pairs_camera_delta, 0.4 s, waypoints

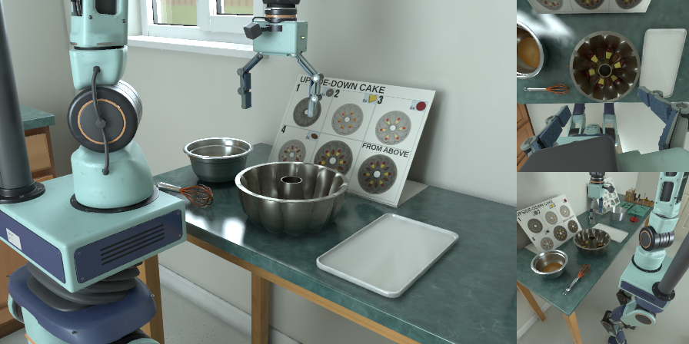R 42 -126 999, -1 94 34, 89 16 -43, 138. Base. Camera 473, 0 -94 -34

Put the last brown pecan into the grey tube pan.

done
